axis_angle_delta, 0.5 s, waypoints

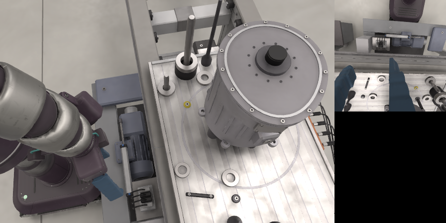R 443 -236 235, 4 6 -100, -23 97 5, 90. Camera 577 -437 906, 8 41 -91, 98 -19 0

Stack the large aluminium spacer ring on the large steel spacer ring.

position: 7.4 6.7 -4.0; rotation: 0.15 -0.32 0.94 20.6; gripper: 7.7
